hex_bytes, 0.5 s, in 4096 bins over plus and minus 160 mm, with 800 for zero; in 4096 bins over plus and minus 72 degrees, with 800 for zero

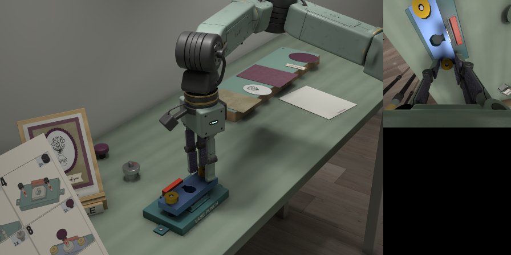R 0 590 903, 0 100 0, -50 0 87, 34. Base. Camera 660, -2 48 88, 100 4 0

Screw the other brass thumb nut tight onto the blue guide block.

8057FC8057FE8041ABB82800800800
